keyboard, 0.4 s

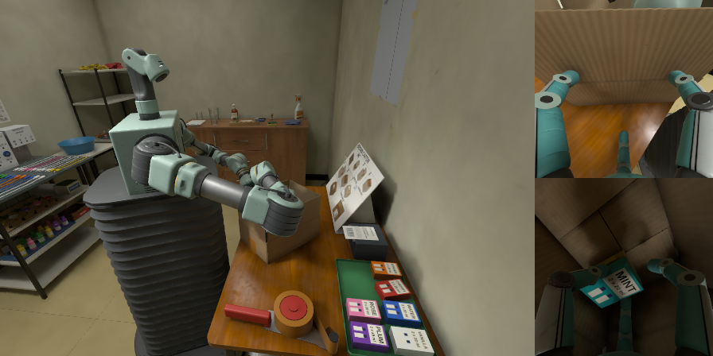R -26 597 772, 0 100 0, -41 0 -91, 64, tips 0 -33 146, 40 23 147, -33 23 148. L -47 561 905, 47 53 -71, -57 -43 -70, 135, tips 0 75 147, 66 -38 146, -65 -38 147. Base. Camera 662, -1 44 90, 100 3 0

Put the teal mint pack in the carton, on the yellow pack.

R> x1 thumb 0 -7 2 middle -5 6 1
